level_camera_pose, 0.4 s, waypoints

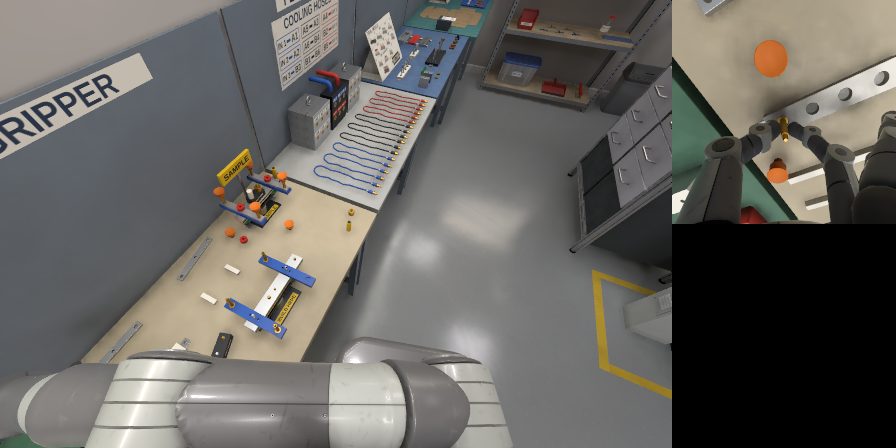R -542 830 28, 0 100 0, 82 0 57, 7, tips 0 -16 176, 30 123 158, 0 15 178, -30 124 158. Base. Camera 1725, 0 80 59, 100 0 0
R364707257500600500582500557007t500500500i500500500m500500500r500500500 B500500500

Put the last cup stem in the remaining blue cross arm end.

R365705257500600500582500557000t500506498i500487510m500492497r500487510
